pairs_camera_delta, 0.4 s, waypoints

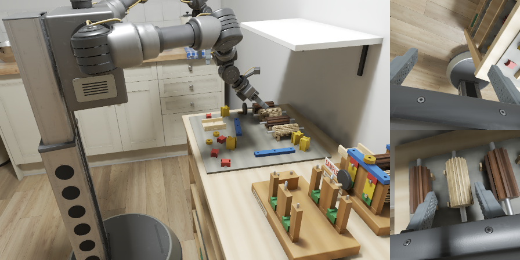R 284 -113 1240, 73 54 42, 18 44 -88, 60. L 43 -348 1438, 5 89 46, 31 42 -85, 110. Base. Camera 575, -5 -89 -46

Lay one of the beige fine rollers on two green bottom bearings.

R: position x=+3 y=+13 z=+5 rotation rx=+0.3 ry=+0.0 rz=-0.2 | L: position x=+0 y=+0 z=-1 | base forward=+0 left=+0 turn_left=+0.0
